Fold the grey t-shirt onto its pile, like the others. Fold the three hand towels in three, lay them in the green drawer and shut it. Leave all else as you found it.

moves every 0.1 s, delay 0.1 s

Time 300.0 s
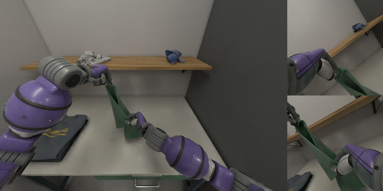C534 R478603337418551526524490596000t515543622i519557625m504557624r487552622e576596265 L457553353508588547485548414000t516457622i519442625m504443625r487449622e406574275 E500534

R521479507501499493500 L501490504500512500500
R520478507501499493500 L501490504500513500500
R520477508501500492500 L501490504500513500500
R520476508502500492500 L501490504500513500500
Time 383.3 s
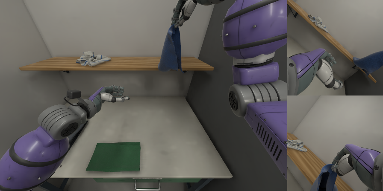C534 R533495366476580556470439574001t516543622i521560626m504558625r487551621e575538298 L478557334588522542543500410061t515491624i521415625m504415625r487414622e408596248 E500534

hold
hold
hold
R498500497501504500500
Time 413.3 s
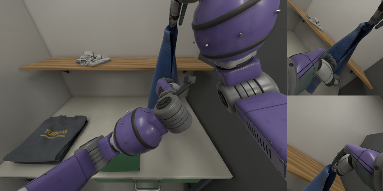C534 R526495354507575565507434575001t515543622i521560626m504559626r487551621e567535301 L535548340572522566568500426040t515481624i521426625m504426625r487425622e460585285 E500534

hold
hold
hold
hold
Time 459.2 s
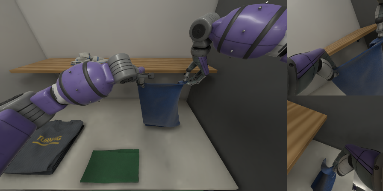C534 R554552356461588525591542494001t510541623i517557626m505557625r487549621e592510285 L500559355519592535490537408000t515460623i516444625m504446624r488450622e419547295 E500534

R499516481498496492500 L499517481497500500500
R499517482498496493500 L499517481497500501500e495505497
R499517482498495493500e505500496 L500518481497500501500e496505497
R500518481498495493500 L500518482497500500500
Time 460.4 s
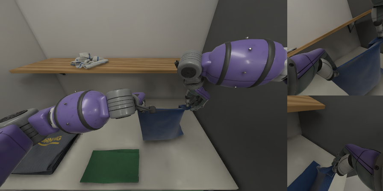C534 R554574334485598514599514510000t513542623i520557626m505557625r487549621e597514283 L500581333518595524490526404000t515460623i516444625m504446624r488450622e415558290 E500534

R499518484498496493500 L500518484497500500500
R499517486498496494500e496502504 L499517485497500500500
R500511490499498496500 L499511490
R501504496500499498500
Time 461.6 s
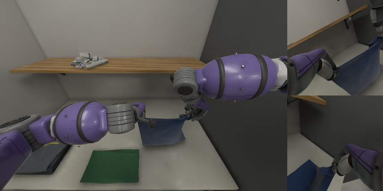C534 R554582327494599512599505516000t513542623i521557626m505556626r487549621e596516284 L500588326518596520490522403000t515460623i516444625m504446624r488450622e414562288 E500534

hold
hold
hold
hold
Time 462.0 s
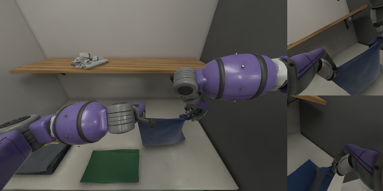C534 R554582327494599512599505516000t513542623i521557626m505556626r487549621e596516284 L500588326518596520490522403000t515460623i516444625m504446624r488450622e414562288 E500534

hold
hold
hold
hold
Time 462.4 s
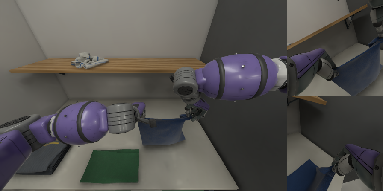C534 R554582327494599512599505516000t513542623i521557626m505556626r487549621e596516284 L500588326518596520490522403000t515460623i516444625m504446624r488450622e414562288 E500534

R501506492499499497500 L500506493498500501500
R501513483498498495500 L501512486497500501500
R501518479498497494500 L501516482496500500500
R501519479498497494500 L501517484496500500500
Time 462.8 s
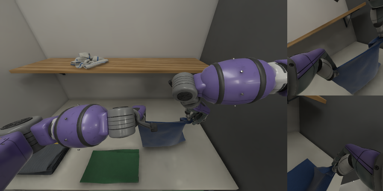C534 R554585322498599510598501517000t513542623i521557626m505556625r487549621e596517284 L500591322517597518490519402000t515460623i516444625m504446624r488450622e415564288 E500534

R501521480497497493500 L501519485496500501500
R502522482497497493500 L502520485497500501500
R502523484497497494500e492509508 L502520486497500500500e502509496
R503524484497498494500e492510508 L502522487496500500500e502509496
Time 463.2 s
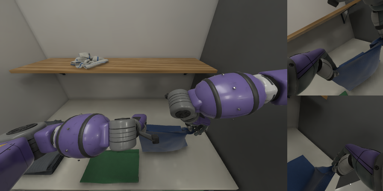C534 R555594315506600507597493522000t513542623i521557626m505556625r487549621e594521287 L501599315517598513490515402000t515460623i516444625m504446624r488450622e416568286 E500534

R503525484e494513506 L502524487496500501500e503510495
R503527484e497516504 L503526487496499502500
R504529484e499517503 L503527488496499502500
R505531485 L503529489496500502500
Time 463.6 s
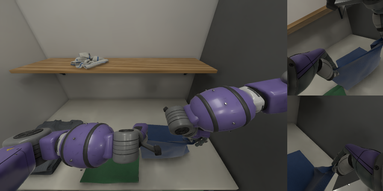C534 R556604308510599505597489523000t513542623i521557626m505556626r487549621e592526289 L503609310515599508490509401000t515460623i516444625m504446624r488450622e417573284 E500534

R504532488 L503530491496500502500
R504530493 L503529495496500502500
R504531497e499524500 L503530498
R505531501 L503529502498500501500
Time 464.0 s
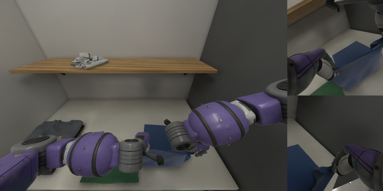C534 R557617304510599505597489523000t513542623i521557626m505556626r487549621e591534290 L504621306512599502490503401000t515460623i516444625m504447623r488450622e419578281 E500534

R505531504 L503528505498500501500e504506497
R505530506e498522499 L503528506e505505498
R504528507e500525496 L502526508499500501500
R504526508e500523496 L502525508499500502500
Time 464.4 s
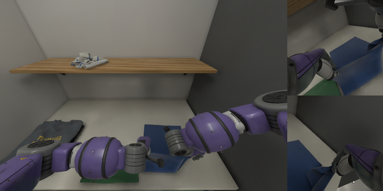C534 R559629305510599504597489523000t513542623i521557626m505556626r487549621e590543290 L506632308511599500490501401000t515460623i516444625m504447623r488450622e421581280 E500534

R504524509501503501500e502521495 L502522510499499502500
R504522511501507503500e504520493 L502520511498499501500
R505521512500509505500 L502518513498499501500
R505519513500510505500 L501518514498499502500
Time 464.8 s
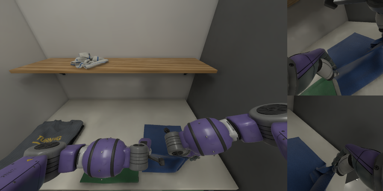C534 R560638309507600504598492517000t513542623i521557626m505556626r487549621e591552289 L506641311509600497490498400000t515460623i516444625m504447623r488450622e424584280 E500534

R504518514501510505500 L501517515498499502500
R503517516501510505500 L501515516498499501500
R503515517500509505500 L501514518498498501500
R503514519500509505500 L501513519498499502500
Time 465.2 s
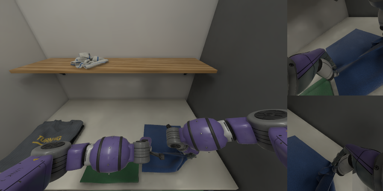C534 R561646315501600504600499504000t513542623i521557626m505556626r487549621e590556287 L507648317507600494492495400000t515460623i516444625m504447623r488450622e428585280 E500534

R503512520501510504500 L501511521498499502500
R503510520501510504500 L501509520
R502506513 L500505513499499501500
R501502505500502502500 L500502506
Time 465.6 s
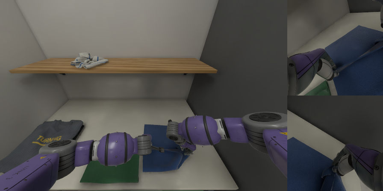C534 R561650322495600505599505491000t512542623i521557626m505557626r487549621e588559288 L507652324505600492493492401000t515460623i516444625m504447623r488450622e432585282 E500534

R501500501
hold
hold
hold
R499494491500496497500 L499494490501501499500
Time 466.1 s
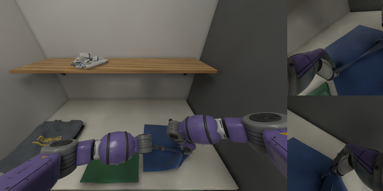C534 R561650323494600505599506490000t512542623i521557626m505557626r487549621e588559288 L508653325504600492494492401000t515460623i516444625m504447623r488450622e433585282 E500534

R498487481500491495500e505491500 L498487481502501498500e486498497
R498483476500488494500e506488500 L497483476503501498500e484497496
R498482477500488494500 L497483478503501498500
R498481480499488494500 L497483480502501498500
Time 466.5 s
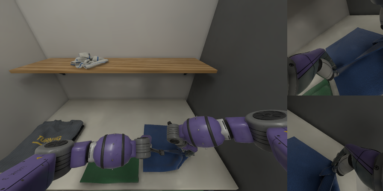C534 R561646317499600505600501501000t513542623i521557626m505556626r487549621e590556288 L507648319506600494493495400000t515460623i516444625m504447623r488450622e429584281 E500534

R497480483499488493500 L497482483502501498500
R497479486499488493500 L497480486502501498500
R497478488499489494500 L496479488502502499500
R498477491500493496500 L496478491502501499500
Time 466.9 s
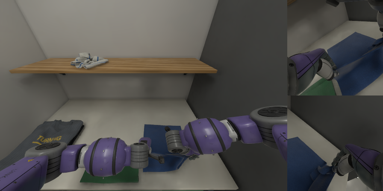C534 R560638310507600505598492518000t513542623i521557626m505556626r487549621e591553288 L506641312510600498491499400000t515460623i516444625m504447623r488450622e424584279 E500534

R498475493e503487502 L496476493502500499500e493492504
R498473494e503485501 L496475494m500506498
R498471495e504485500 L496474495501500500500
R497470496e504485500 L496472496501500499500
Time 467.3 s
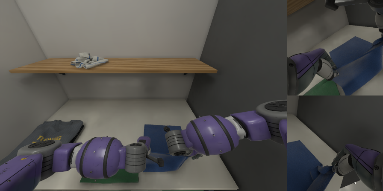C534 R559628306510599506596489524000t513542623i521557626m505556625r487549621e593548288 L505631308511599500490501401000t515460623i516444625m504447623r488450622e421581280 E500534

R497471498e503485500 L496473497501500499500
R497469502 L495471502502500499500t504471486
R497467506 L495470505503500499500
R497468510e498473503 L495470509504500499500
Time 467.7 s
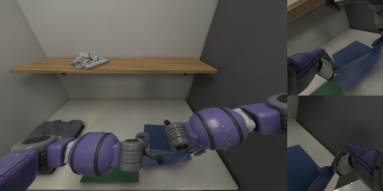C534 R557615306510599506596489524000t513542623i521557626m505556625r487549621e594541288 L504620307513599503490504401000t515460623i516444625m503447624r488450622e419578282 E500534

R497467514e495467504 L496468512504500498500
R497468517e493464504 L496468515504500498500i503519492r500501500
R498469517e494468501 L496469515504500498500m501506497
R498471517500501501500e495469499 L496470515504501498500
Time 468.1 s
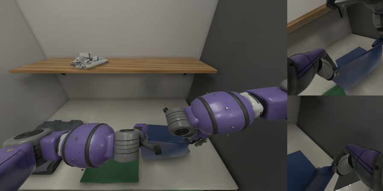C534 R556602310510599506596489524000t513542623i521557626m505556625r487549621e593530289 L502607312516598508490510401000t515460624i516444625m503447624r487450622e417572284 E500534

R498473516500501502500e497472497 L496471515504502496500
R498475517501501503500e499478496 L496472515505502495500
R498474518501501503500e500483495 L496472517505502495500
R499475518501501503500e500486495 L497472517505502496500
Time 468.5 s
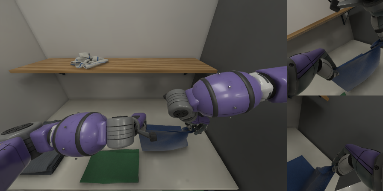C534 R555591317507600506597491523000t513541623i521557626m505556625r487549621e592519288 L501595317521597514489516402000t515460624i516444625m504447624r488451622e413567285 E500534

R499477519502501503500e498484496 L497472518505502496500
R499479519502501503500e495481497 L497474519504503495500
R498479520502501503500e495484497 L496474520504503495500
R498480521501501503500e496489498 L496473521505502495500
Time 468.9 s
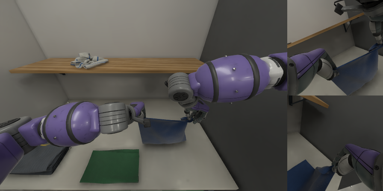C534 R554582324503600508598495521000t513541623i521557626m505556625r487549621e591512286 L500584324527594519487523404000t515459624i516444625m504447624r488451622e410562285 E500534

R499482520501501503500 L498475520505502495500
R500490513 L499485513
L499492506
hold
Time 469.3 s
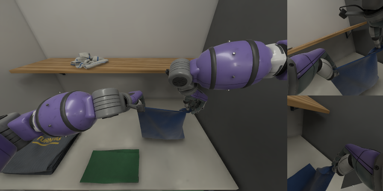C534 R554575332500600509598498520000t513541623i521557626m505556625r487549621e590509285 L500576332533592523485529405000t515459624i516444625m504447624r488451622e407558285 E500534

hold
hold
hold
R500500501
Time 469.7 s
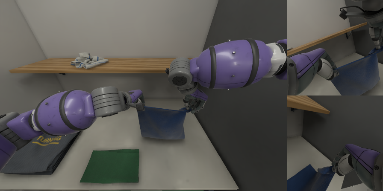C534 R553575332500600510598498520000t513541623i521557626m505556625r487549621e590509285 L500575332533591523485529406000t515459624i516444625m504447624r488451622e407558285 E500534

hold
Rt505526487i499480491
Rt504518493i499486494m499494497r500503500
Rt503503499i500495498m499498499r500506500
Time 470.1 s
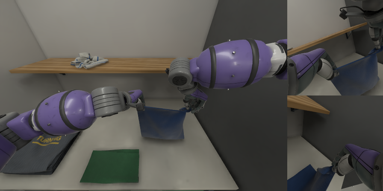C534 R553575332500600510598498520000t513541623i520557626m505556625r487549621e590509285 L500575332533591523485529406000t515459624i516444625m504447624r488451622e407558285 E500534

Rt502495501i501499499m499501500r500508500
Rt503495501i501499499
Rt502496501
Rt501495501i501503500m500504500r500504500
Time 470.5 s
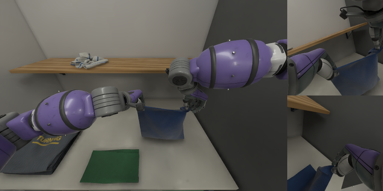C534 R554575332500600510598498520006t515537624i521558626m504557625r487557621e590509285 L499575332533591523486529405000t515459624i516444625m504447624r488451622e407558285 E500534

hold
R500500501t500498500i500503500
hold
Rt500498500i499503500m500503500r500503500
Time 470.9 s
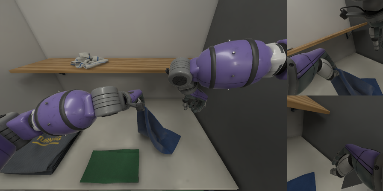C534 R554575332500600510598498520013t515532625i522560626m504560625r487560621e590509285 L499575332533591523486529406000t515459624i516444625m504447624r488451622e407558285 E500534

R501499500i500503500
Rt499497500i500503500m500503500r500503500
R502499500t500496500i500504500m500504500r500504500
R502499500t500497500i500503500m500502500
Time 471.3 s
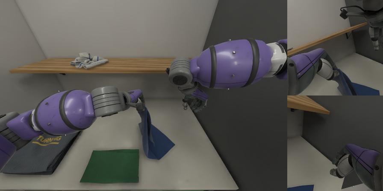C534 R554575332500600510598498520018t515531625i521563625m504563625r487563621e591509285 L500575332533591523485529406000t515459624i516444625m504447624r488451622e407558285 E500534

R504496501t500494500i500506500m500506500r500506500
R505493501t500498500i500502500m500502500r500502500
R506491501t500493500i500507500m500507500r500507500
R507490502t500498500i500502500m500502500r500502500
